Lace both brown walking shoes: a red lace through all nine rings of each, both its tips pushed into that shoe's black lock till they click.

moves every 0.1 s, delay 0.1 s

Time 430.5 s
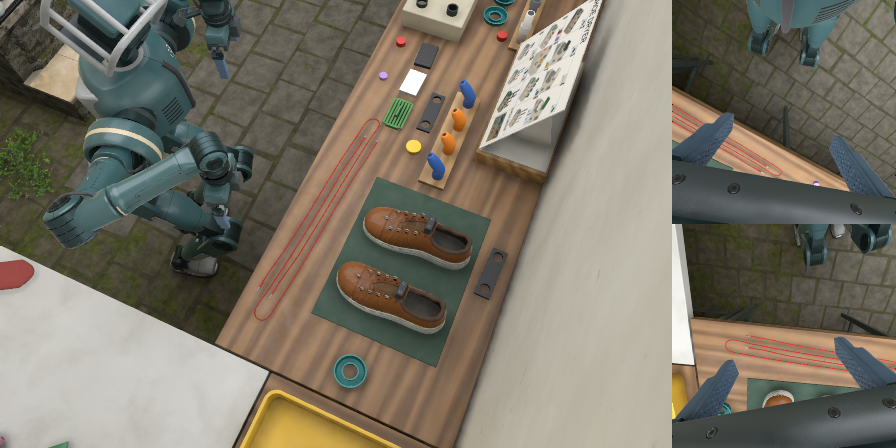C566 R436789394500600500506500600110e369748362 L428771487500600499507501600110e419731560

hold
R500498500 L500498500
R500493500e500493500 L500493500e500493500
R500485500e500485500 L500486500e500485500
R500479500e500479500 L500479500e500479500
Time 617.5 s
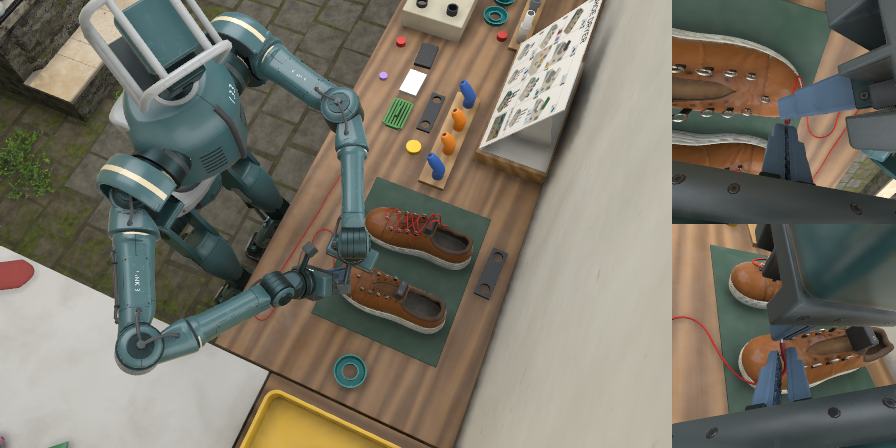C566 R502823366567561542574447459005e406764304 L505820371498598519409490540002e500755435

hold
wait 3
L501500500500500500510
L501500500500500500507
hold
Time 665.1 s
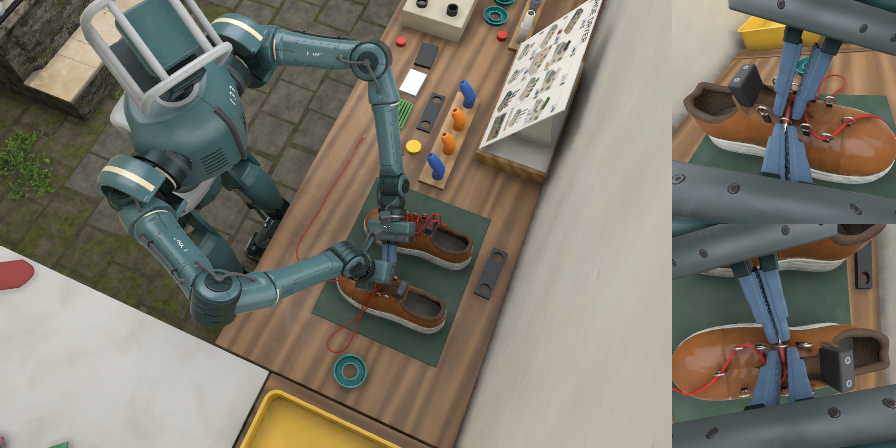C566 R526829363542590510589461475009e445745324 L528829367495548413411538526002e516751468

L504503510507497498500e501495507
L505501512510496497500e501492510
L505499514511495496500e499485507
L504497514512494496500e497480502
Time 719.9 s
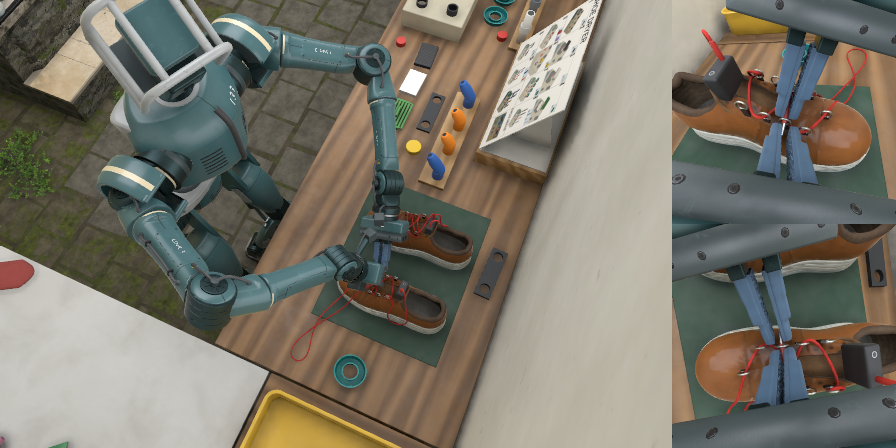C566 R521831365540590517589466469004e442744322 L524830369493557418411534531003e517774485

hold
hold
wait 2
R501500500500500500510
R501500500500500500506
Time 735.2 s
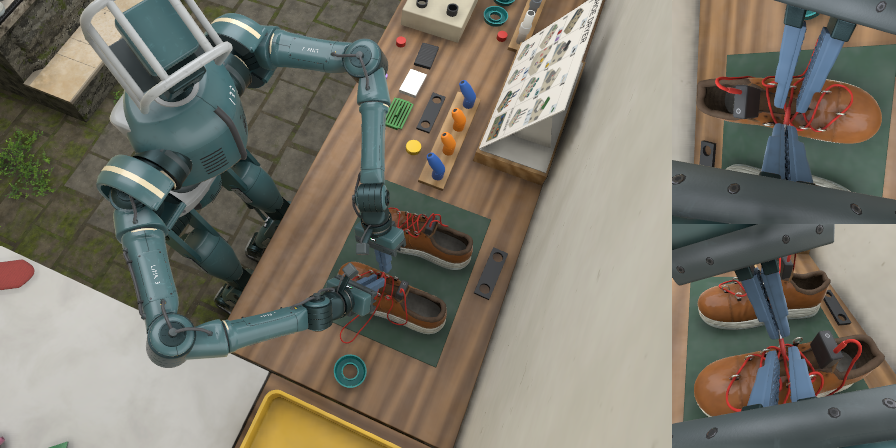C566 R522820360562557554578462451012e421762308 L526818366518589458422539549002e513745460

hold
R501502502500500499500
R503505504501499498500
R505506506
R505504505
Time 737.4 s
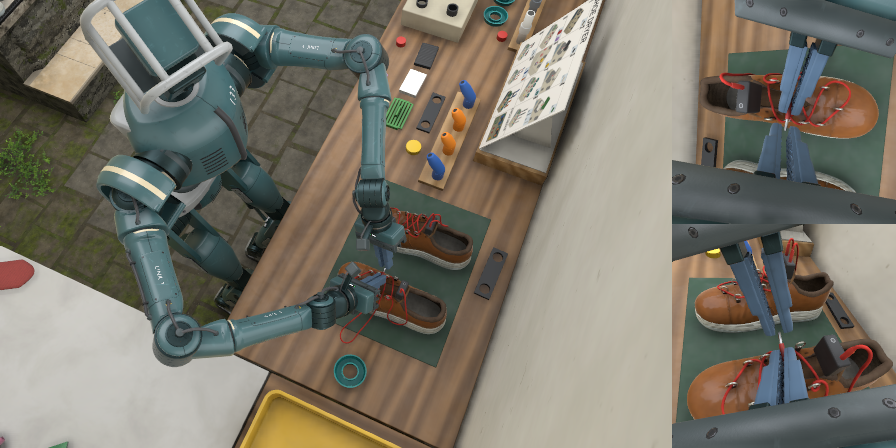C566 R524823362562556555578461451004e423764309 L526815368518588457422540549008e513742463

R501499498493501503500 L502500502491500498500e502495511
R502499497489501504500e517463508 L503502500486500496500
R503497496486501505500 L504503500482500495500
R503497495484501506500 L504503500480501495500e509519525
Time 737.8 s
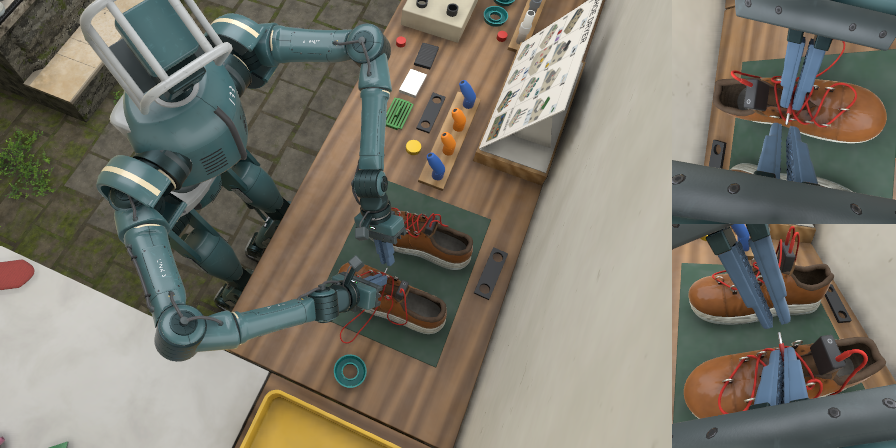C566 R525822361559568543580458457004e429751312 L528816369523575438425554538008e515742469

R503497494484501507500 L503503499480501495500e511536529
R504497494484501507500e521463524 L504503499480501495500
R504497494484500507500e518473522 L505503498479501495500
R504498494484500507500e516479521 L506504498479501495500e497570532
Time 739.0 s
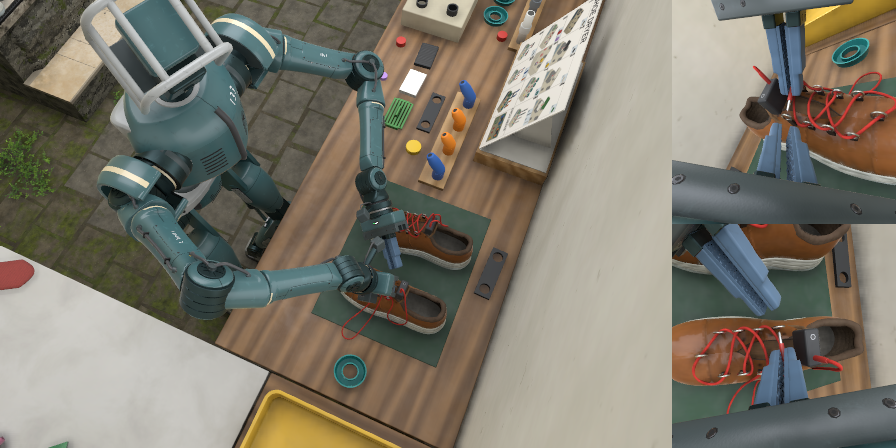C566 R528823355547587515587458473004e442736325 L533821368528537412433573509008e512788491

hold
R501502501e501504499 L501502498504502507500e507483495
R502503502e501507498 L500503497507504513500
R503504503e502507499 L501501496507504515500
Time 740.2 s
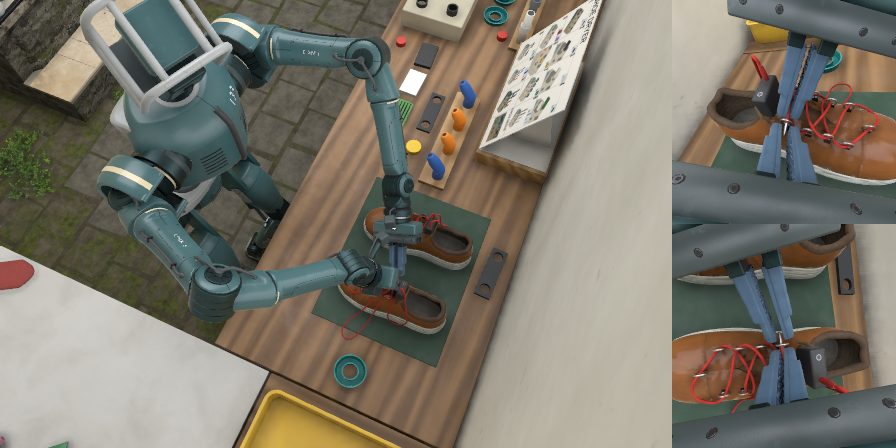C566 R531825360547587515587459472004e445741325 L533824364501556417413542527008e514744463

hold
hold
L500500500501500500492
hold
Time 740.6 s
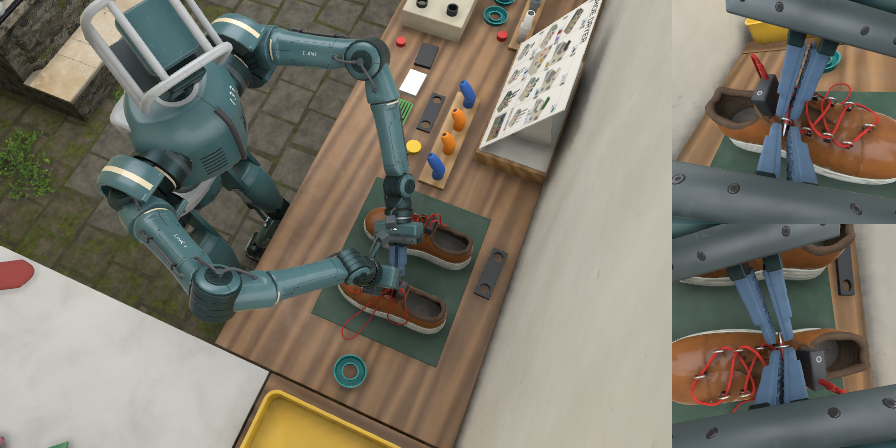C566 R531825360547587515587458473004e445741325 L534825364500556417413542528003e513744462

L500500500
hold
hold
hold
R500500500500500500510
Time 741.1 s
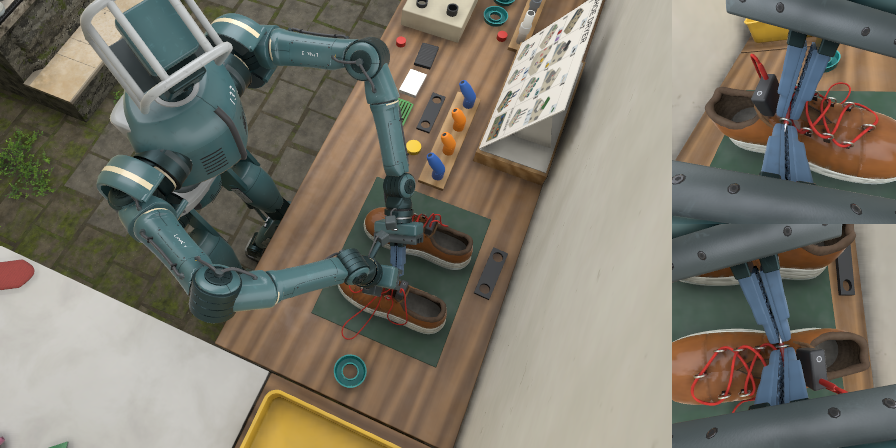C566 R531825360546587515587459473004e445741325 L533825364500556417413542528002e513744462

R500500500500500500506
hold
hold
L501500502
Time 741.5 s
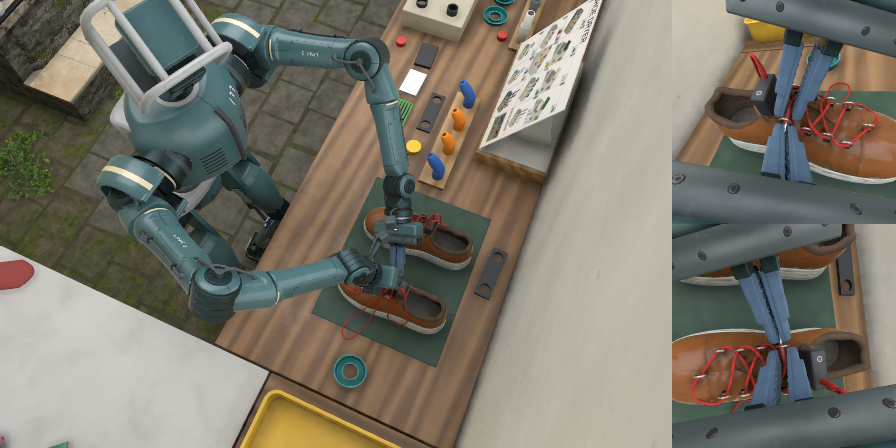C566 R531825360546587515587459473009e445741325 L533825364500556417413542528002e513744462

L503501507502499499500
L504501512505497498500
L504500513508496497500e498487504
L504499513510495497500e495482500
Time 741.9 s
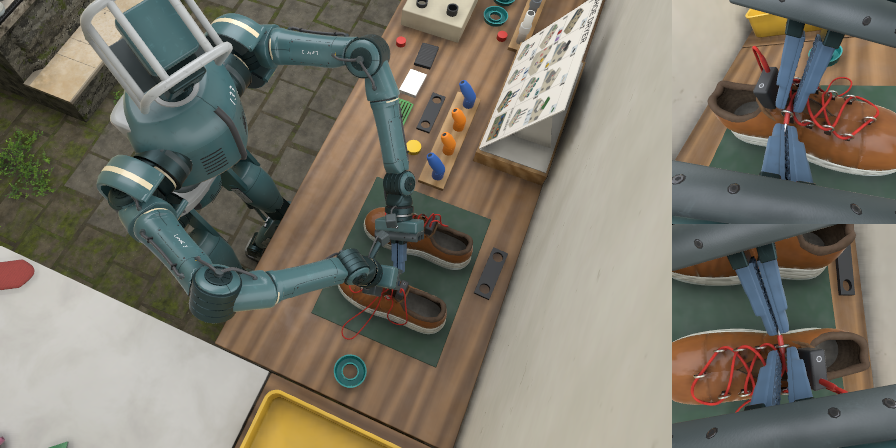C566 R531825360546587515587459473009e445742325 L535825368504560420413542528002e513741464

L503498514511495497500e493479496
R499498499 L502497514510496497500e493481498
R497494499e495500495 L502496513507496497500e495486502
R495491499e492502492 L501495511505497498500e497489504
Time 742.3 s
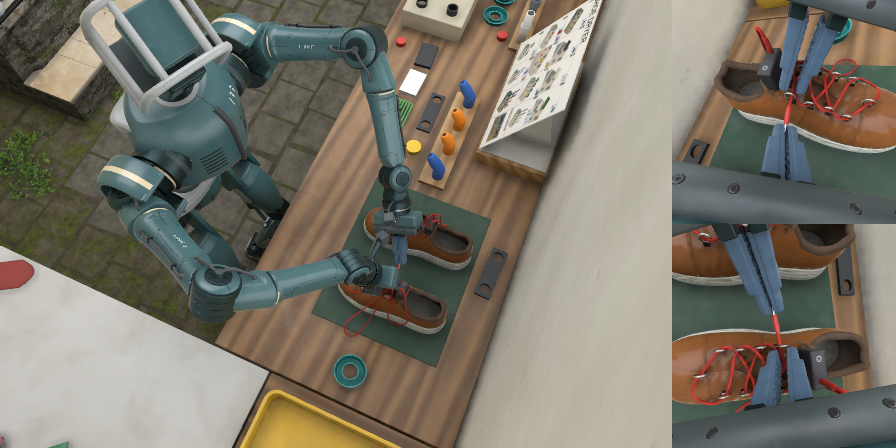C566 R531824360546587515587459473009e444741324 L536824374512571431414542528002e511734464

R496491500503499498500e490504490 L500495509
R497493502507497497504e488509488 L500494508501501500500
R499495504511496496500 L500495506500502501500
R500496506514495495500 L500495504500503501500
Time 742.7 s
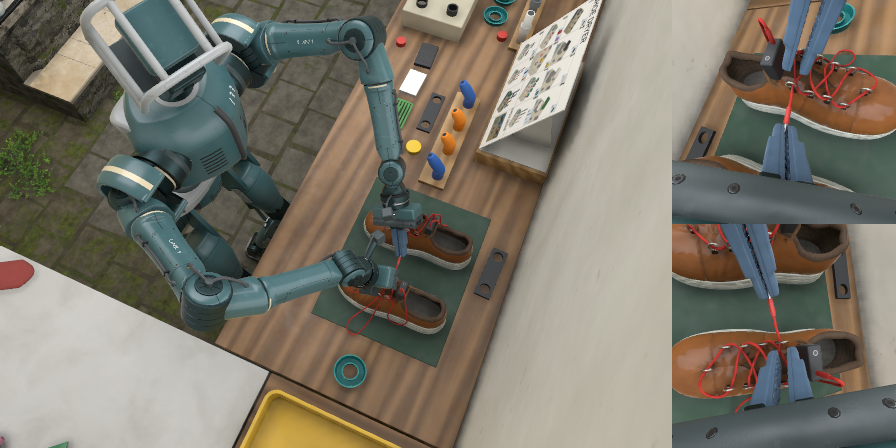C566 R529821360548585522586458472013e439745319 L536822378513573433414542529002e511731467

R500497506516494494500 L500495503500504500500
R500497507516494494500 L500496503499503500500
R502498509515495494500 L500497503499502500500
R503498511515495494500 L499497503499503501500
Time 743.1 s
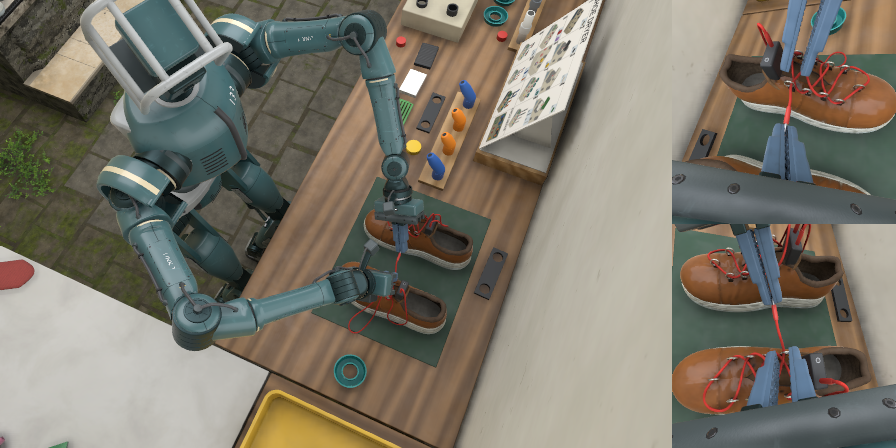C566 R529820363552573545585458469013e433758314 L536820379510572431415542532002e511731469

R503498513515495494500 L499497501
R503498515514494494500 L499498501499502500500
R504499517514494494500 L499498501499502500500e501500503
R504499519514494495500 L500499501499502501500e500499501
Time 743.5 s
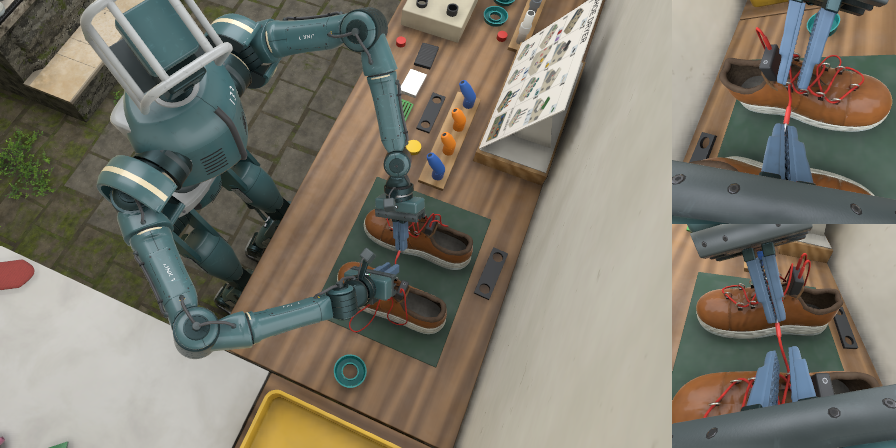C566 R531819369553557563584457467013e431772314 L535819380507571430416542535002e512731471

R503500513510496497500 L500499501
R501500505504499498500 L500500500499500500500
hold
L500500500
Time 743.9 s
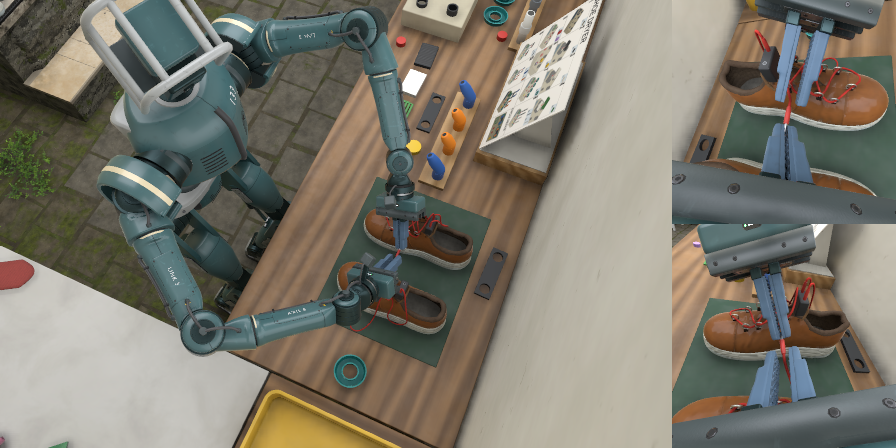C566 R532819374553547571584458466013e432778315 L535819380506570429416542535002e512731472

hold
hold
R502502502502499500500
R504504504503498499500
R505505506
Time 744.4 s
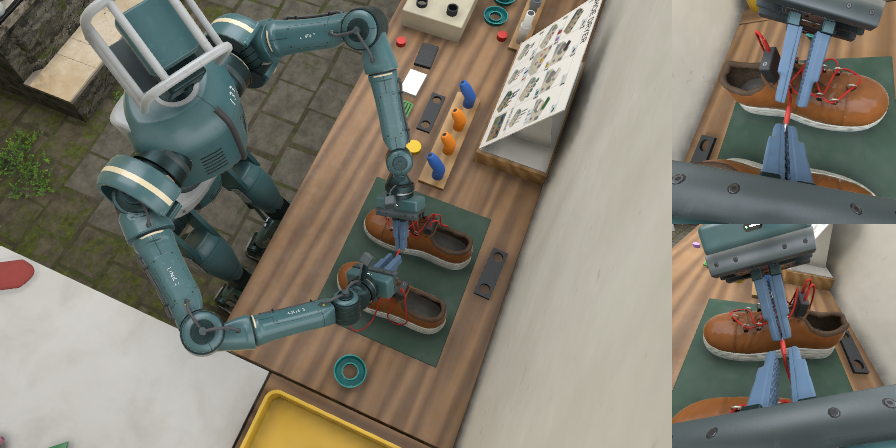C566 R532819374552545572584458465013e433780316 L535819380506570429416542535002e512731472

R504504506
R503501504
hold
hold
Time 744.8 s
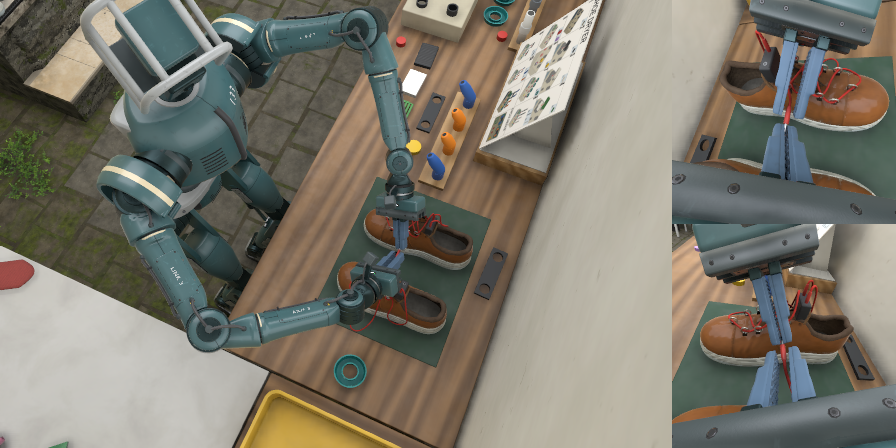C566 R534821376552544573584458466013e434781318 L535819380506570429416542535002e512731472

R500500500500500500487
hold
hold
hold
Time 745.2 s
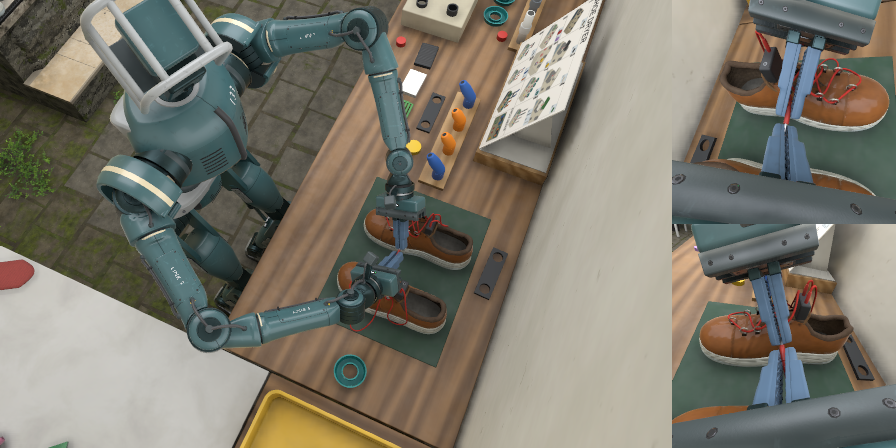C566 R534821376552544573584458466005e434781318 L536819380506570429416542535002e512731472

hold
hold
L500500500500500500510
L500500500500500500507
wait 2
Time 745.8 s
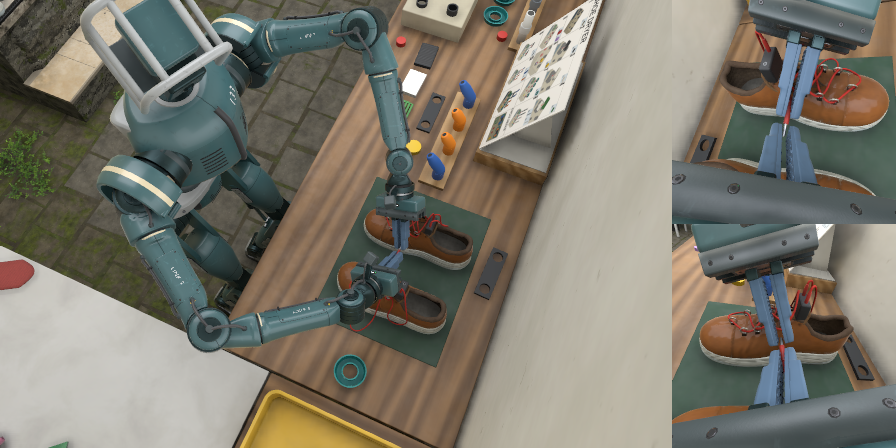C566 R534821376552544573584458466004e434781318 L535819380506570429416542535008e512731472

L500498504
L501494511498501501500
R500495498499500500500 L502493514497502502500e502498518
R500487496496500501500 L502495510497502502500e501499512
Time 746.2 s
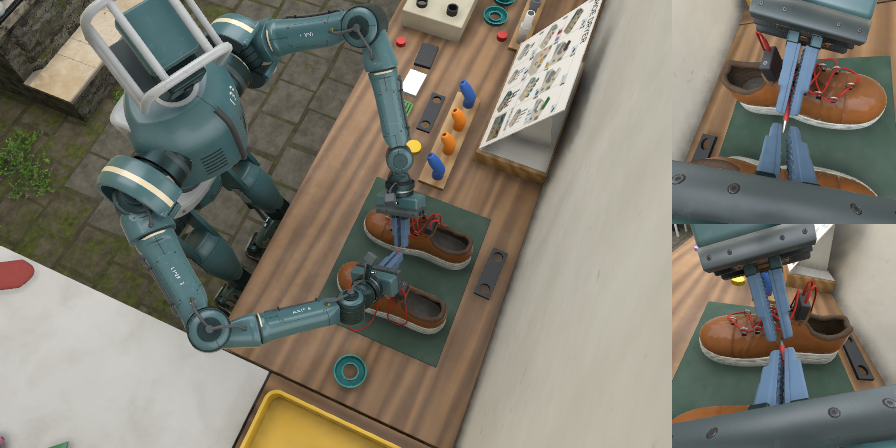C566 R534821376552544573584458466004e434780317 L536817383504569428416542535008e512730476

R500474492490500502500 L501497505498502503500
R500461487485499502500 L501498503498502504500
R500452482481498501500 L502499503498501504500
R500451479479497500500e502446499 L501500502498501503500
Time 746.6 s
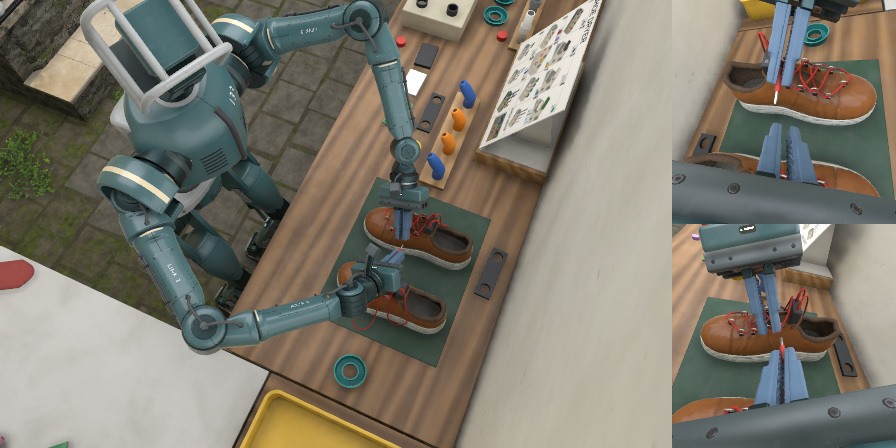C566 R534805371550559563585453476004e435763315 L537816385499566425415539536008e513731479

R499456475478496498500 L500500500499501502500
R497464470478496494500 L500499500
R494472462478495491500
R491476454476493490500
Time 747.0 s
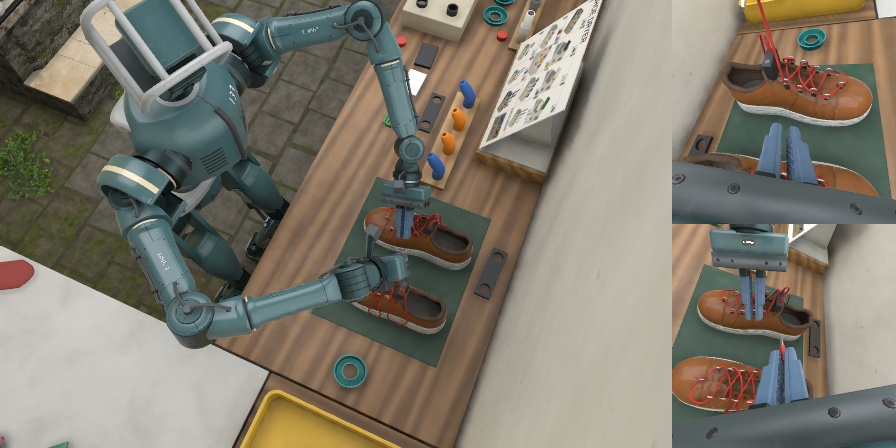C566 R533790360552572547582444495004e431747314 L537816386497566425415537536008e513732479

R489478449475493490500
R488479447474493491500
R487480447473492493500e478486494
R488481447471492494500e480486496
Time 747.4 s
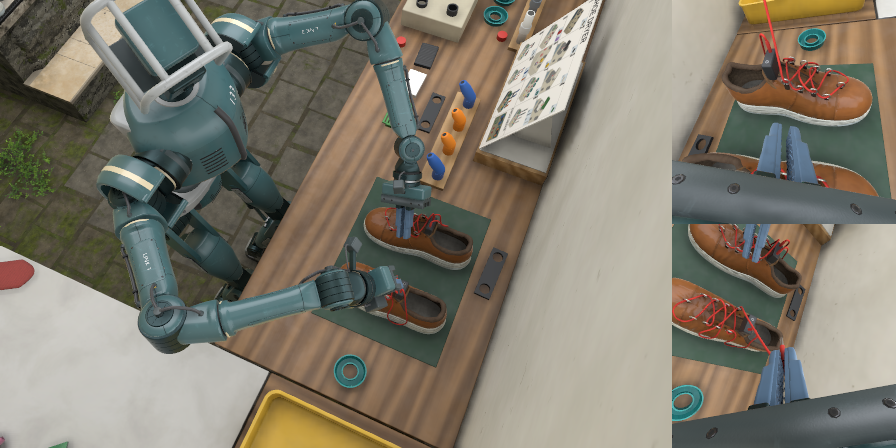C566 R528779335559578521571437532004e421742310 L537815385497566425415537536008e513732479

R491478456475493496500e485488498
R494475473484496498500e493488501
R498471488492499499500
R500470496497500499500
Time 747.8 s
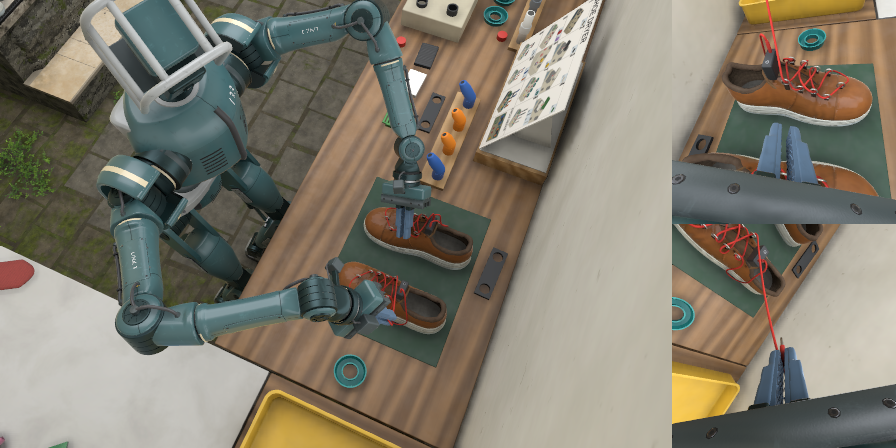C566 R525769322562579505566445552004e417736310 L537815385497566425415537536008e513732479

R500483500498499500500
R500508503496498502500
R501531505493497504500
R502545506491497505500
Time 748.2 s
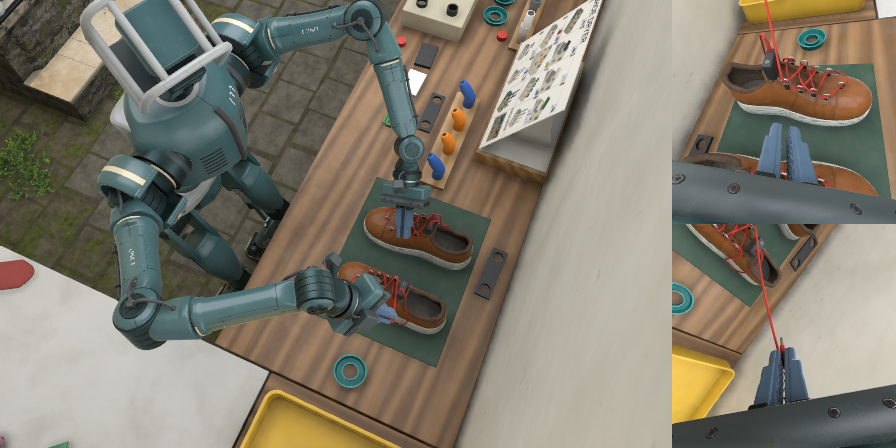C566 R525770322559581501566451557004e419736311 L537815385497566425415537536008e513732479

R502552508489496506500
R502554510489496506500e514507503
R503548514488494507500e521503508 L501499499499500501500
R506536522486493510500 L503495497498499502500
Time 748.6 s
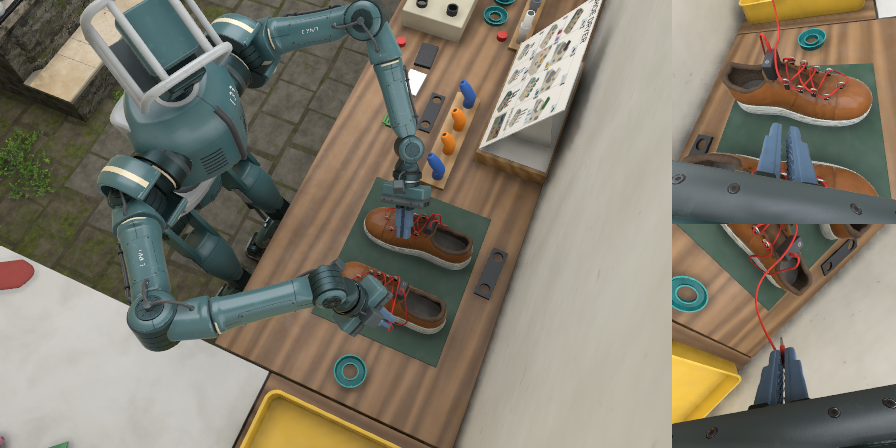C566 R526792327552585491565467569004e425739312 L537815385496565424415537536008e513732479

R511524532485492512500 L507489495495499504500
R517514542486492512500 L510483492492499506500
R519511545488493511500 L513483492492499507500
R518512542491494509500 L513485492492499508500
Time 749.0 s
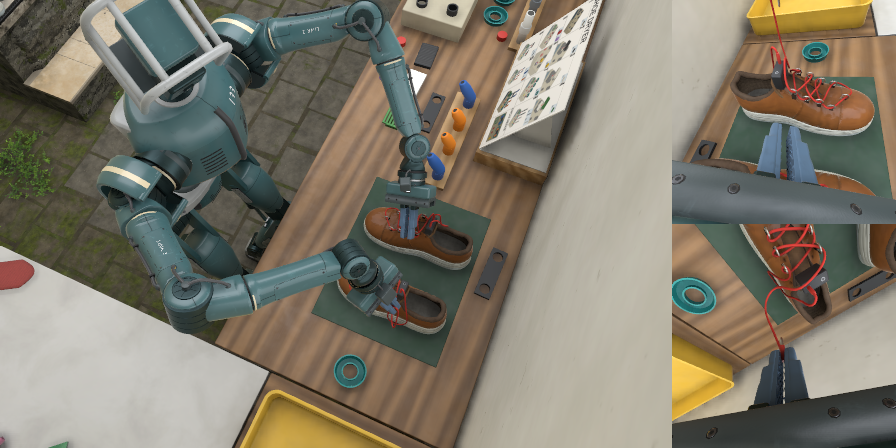C566 R531799341540589480560491579004e443737325 L540810383494559419412534532008e514734480

R514514534495496506500 L510490494494500506500
R510514524 L508496497497500504500
R507515516 L505499499498500503500
R505516510 L504501500499501503500
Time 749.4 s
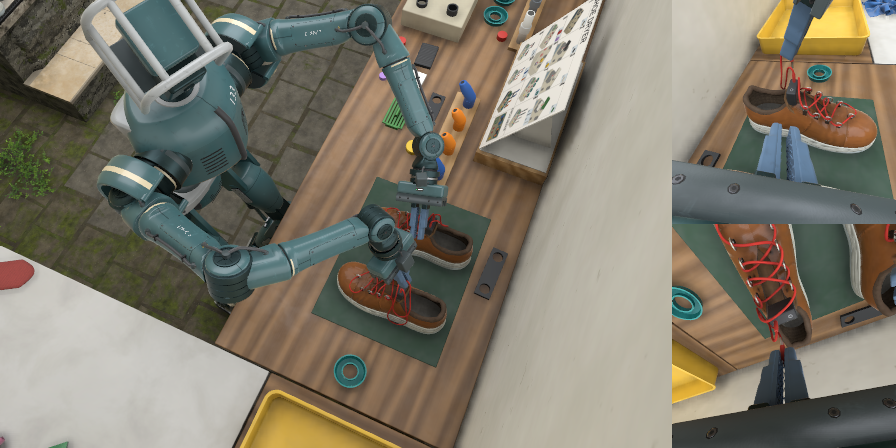C566 R537806355534591475557501582004e453739334 L544806381489552415409529530008e515737480

R503512505 L503502500
R501506502
L500500500
hold
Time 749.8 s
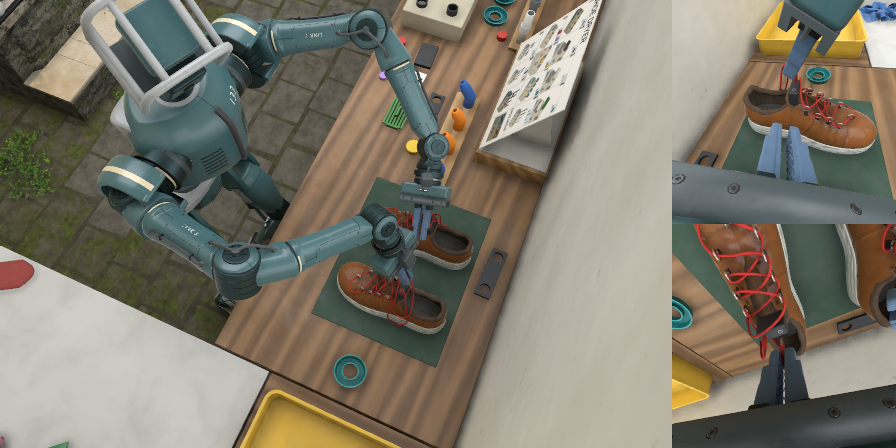C566 R538809356535591476557500582004e454741335 L545807381487551415409527530008e515738479

hold
hold
R501502499500500501500
R501505499
R500507500
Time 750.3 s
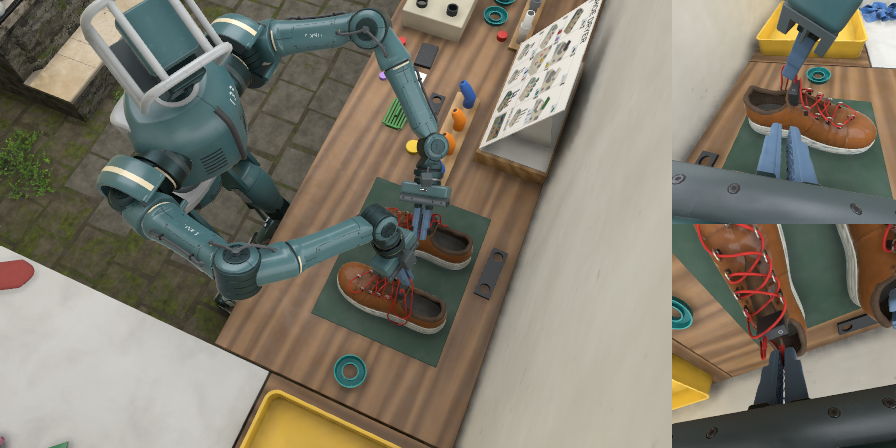C566 R538811356534591476557501582004e455742336 L545807381487551415409527530008e515738479

R500506500501500501500
R500505500
R500504500
R500504500
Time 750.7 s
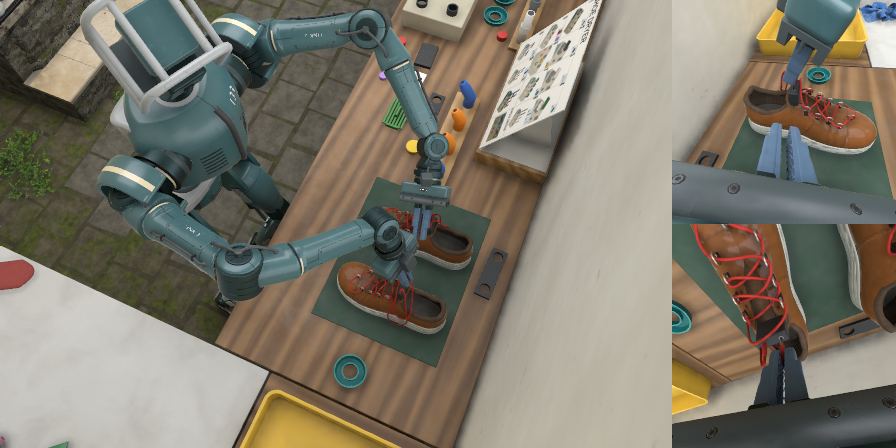C566 R538812356533592477557501582004e455743336 L545807381487551415409527530008e515738479

R500504500
hold
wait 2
R500504499
R500507499
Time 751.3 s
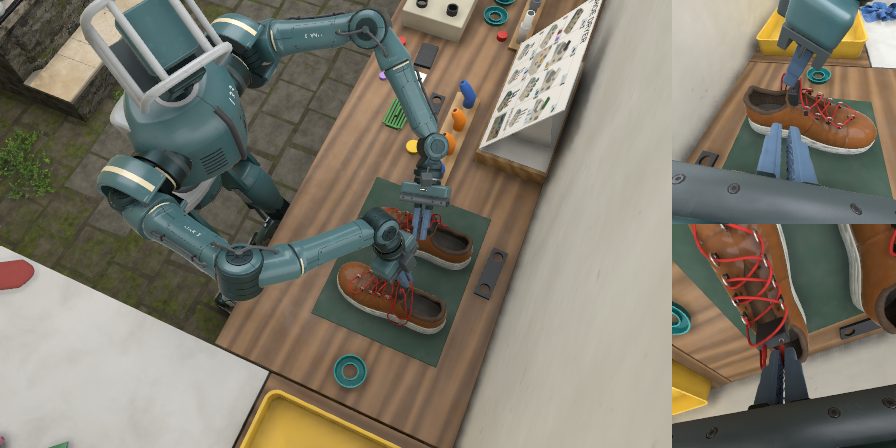C566 R538813356533591476557501582004e455743336 L545807381487551415409527530008e515738479

R500509499
R500509500
R500510499
R500512499
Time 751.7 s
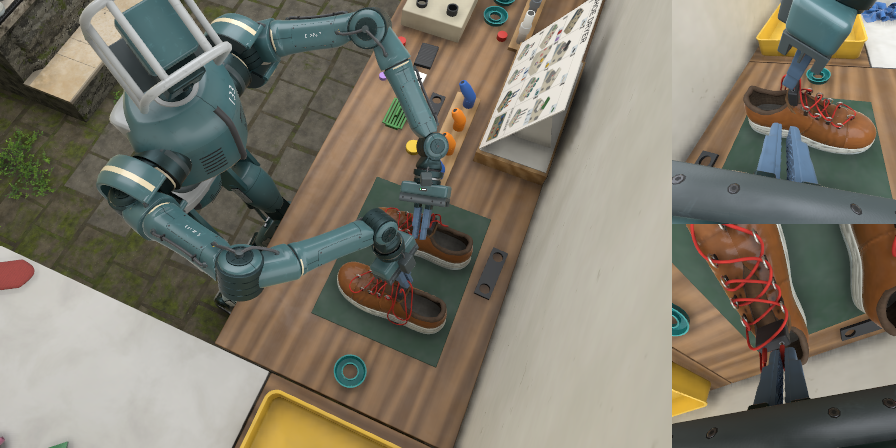C566 R538815356533591476557500582005e455744336 L545807381487551415409527530008e515738479

hold
hold
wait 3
L502501499
hold
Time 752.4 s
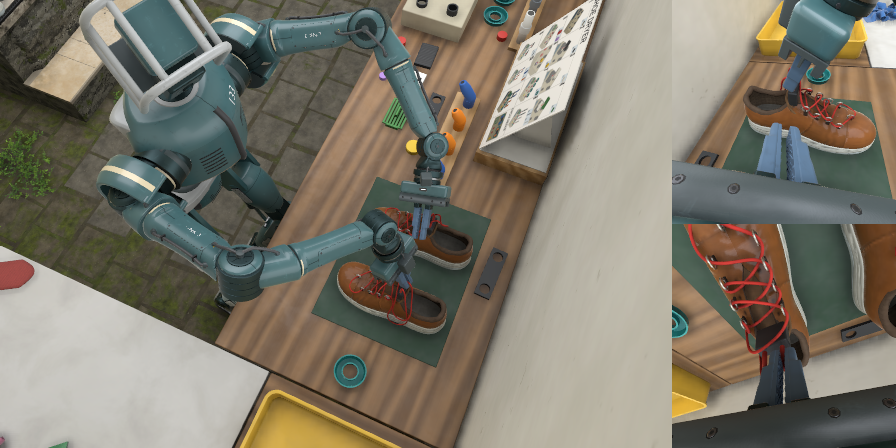C566 R538816356534591476557500582005e455745336 L545807381487551415409527530008e515738479

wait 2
R500505499
R500503499
R500500499
R500498499
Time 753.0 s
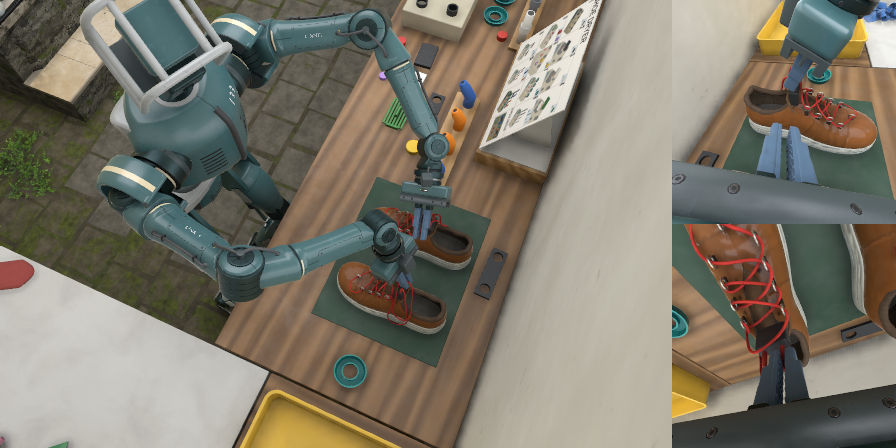C566 R538816356533591477557501582005e455745336 L545807381487551415409527530008e515739479

hold
hold
hold
hold
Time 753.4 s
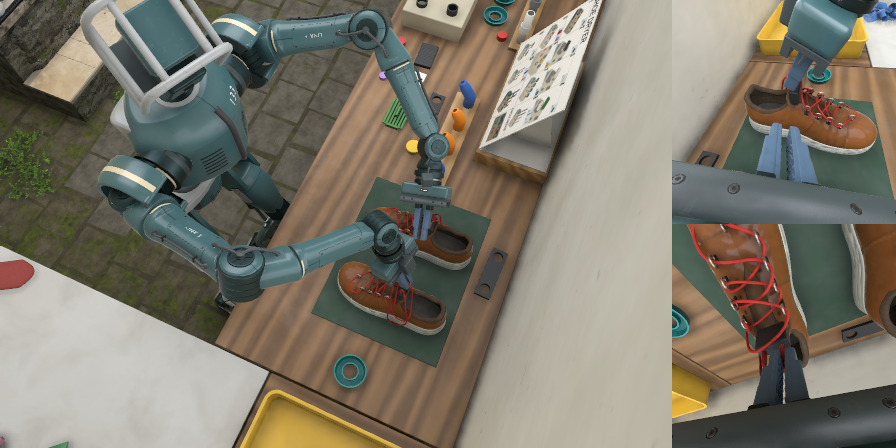C566 R538815355533592477557501582005e455744335 L545807381487551415409527530008e515738479

hold
hold
L499500500
hold
L499499501
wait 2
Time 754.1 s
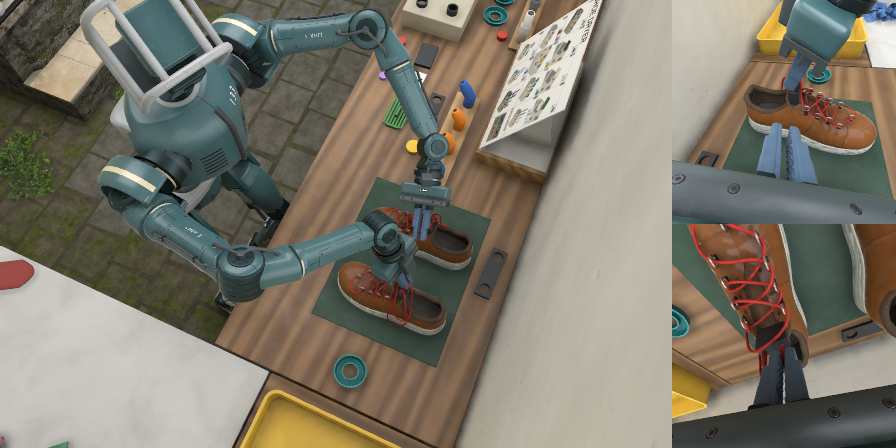C566 R538815355533592477557501582005e455744336 L545807381487551415409527530008e515738479

hold
hold
R500498501500500500510
R500498501500500500505
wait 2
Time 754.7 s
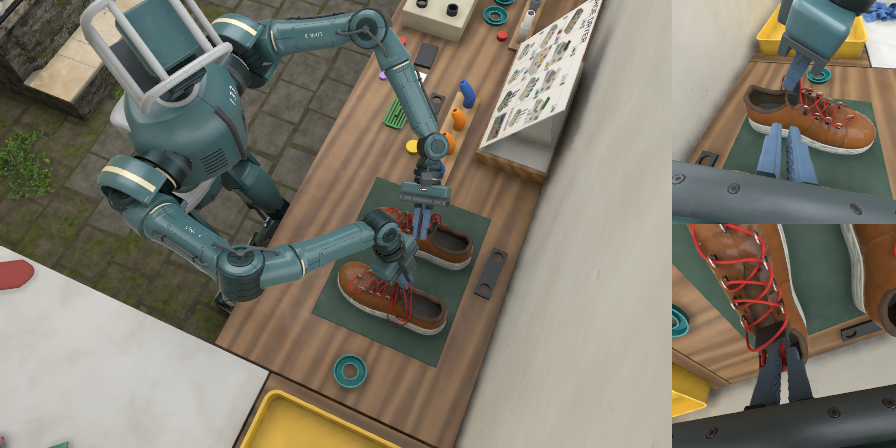C566 R538815356533591476557501582009e455744336 L545807381487551415409527530008e515738479

R498501501
R494498504
R489494507e496489498 L500499502
R486491511 L501497505
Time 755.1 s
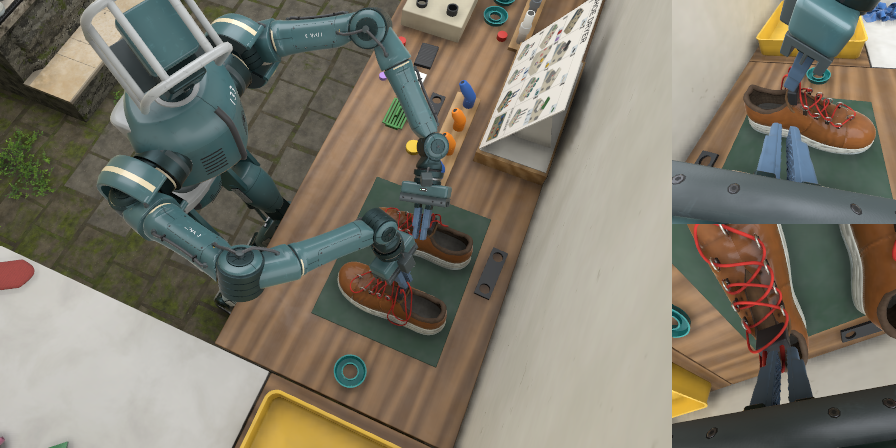C566 R536814357533592477557501582009e454742335 L545807381487551415409527530008e515738479

R483487512 L501493510
R481482509 L500488515
R480475504 L496480518
R479469500500500500500 L491470518
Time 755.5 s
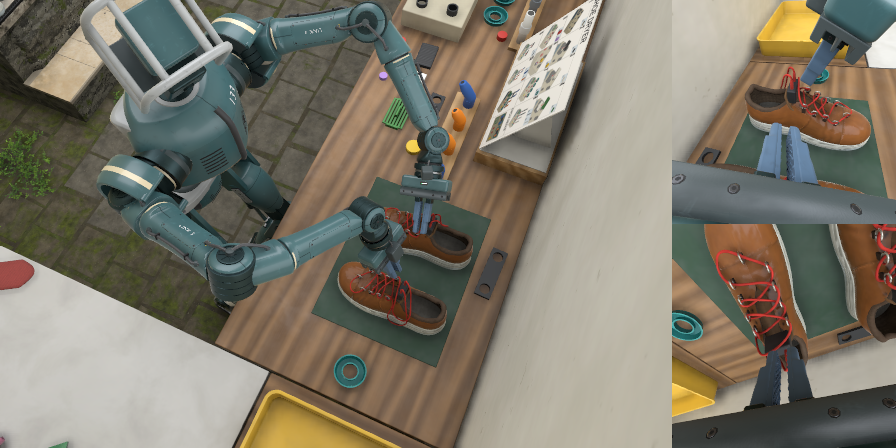C566 R529807361533591476557501582009e450736332 L545803386487551415409527530008e514733485

R478465499 L487464518
R477463499 L485462518
R477461500500500500540 L484461518500500500540
R477459501500500500540 L484459518500500500540
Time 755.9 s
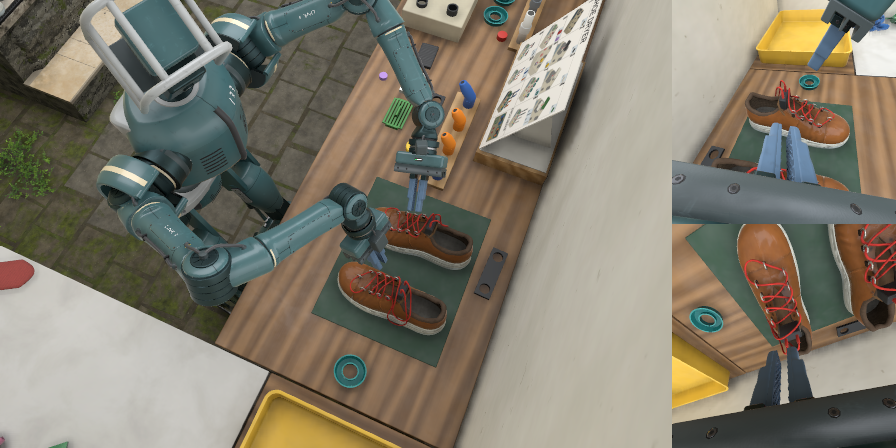C566 R518790361533591476557500582015e441727328 L538785395488551415409528530011e508721495

R482468501500500500540 L487468513500500500540
R491485500500500501540 L494485506500501501540
R498498500500500501538 L499498501500501501540
L501501499500500500532
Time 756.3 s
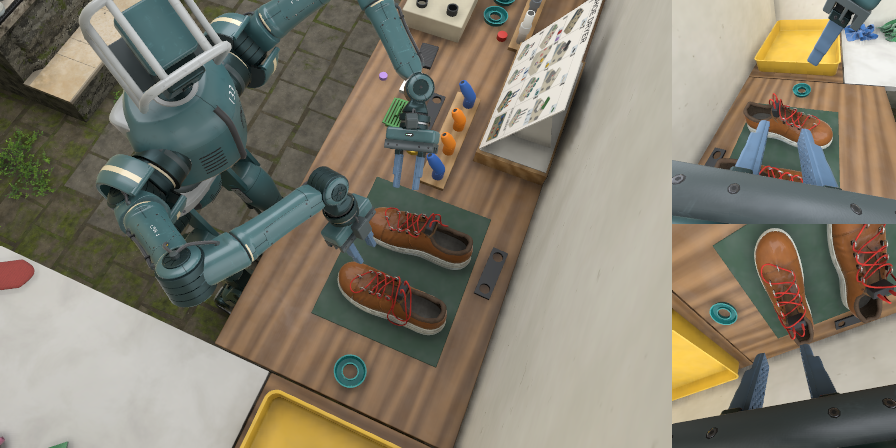C566 R513781361533591477557500582051e437723326 L535777398487552415409527530047e504717501

L500500500
R500499500
hold
hold
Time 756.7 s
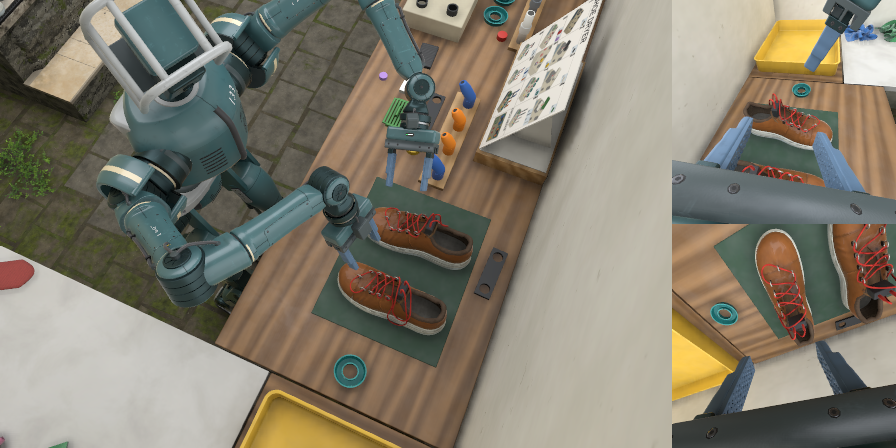C566 R513781361533591476557501582071e437723327 L535777398488552415409528530070e504717501

hold
hold
hold
hold
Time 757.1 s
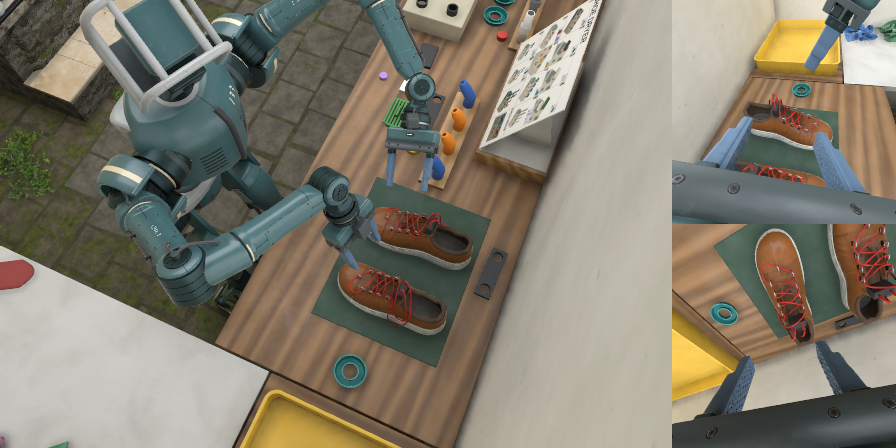C566 R513781361533591476557501582071e437723327 L535777398488551415409528530070e504717501

hold
hold
hold
hold
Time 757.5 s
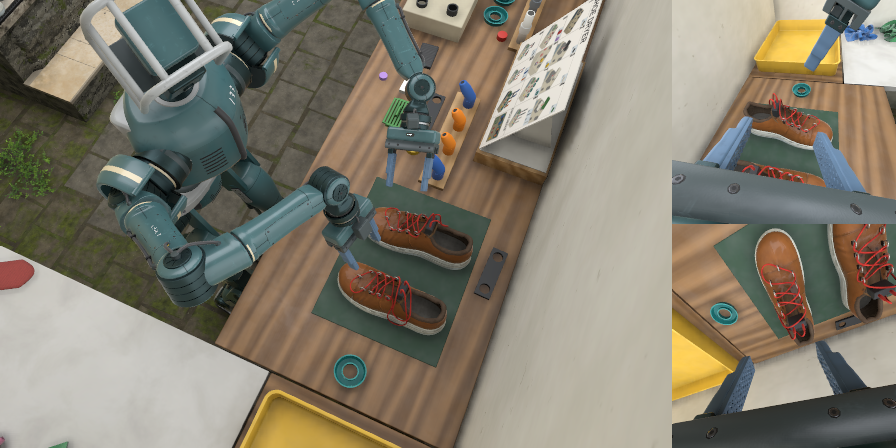C566 R513781361533591476557501582071e437723327 L535777398488552415409528530070e504717501

done
